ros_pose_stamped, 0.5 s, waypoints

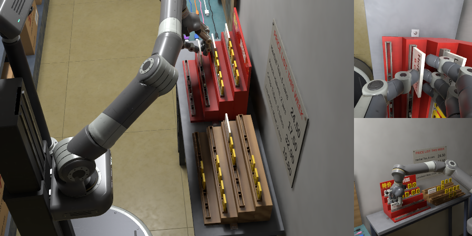R 529 491 120, 31 -1 -95, 95 -3 31, 1, tips 0 -1 171, 30 31 178, 0 24 180, -30 31 178. Camera 291 -1091 1448, 7 68 -73, 99 -12 -2
pose: {position: {x: 0.5293, y: 0.4907, z: 0.1197}, orientation: {x: 0.710, y: 0.687, z: 0.110, w: 0.113}}
gripper: {position: 0.0013}
thumb: {thumb_x: 0.0000, thumb_y: -0.0008, thumb_z: 0.1711}
index: {index_x: 0.0303, index_y: 0.0307, index_z: 0.1780}
middle: {middle_x: 0.0000, middle_y: 0.0238, middle_z: 0.1802}
ring: {ring_x: -0.0303, ring_y: 0.0307, ring_z: 0.1780}

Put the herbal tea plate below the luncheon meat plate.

pose: {position: {x: 0.5294, y: 0.4901, z: 0.1049}, orientation: {x: 0.710, y: 0.686, z: 0.110, w: 0.113}}
gripper: {position: 0.0000}
thumb: {thumb_x: 0.0000, thumb_y: 0.0009, thumb_z: 0.1705}
index: {index_x: 0.0303, index_y: 0.0309, index_z: 0.1780}
middle: {middle_x: 0.0000, middle_y: 0.0198, middle_z: 0.1790}
ring: {ring_x: -0.0303, ring_y: 0.0309, ring_z: 0.1780}
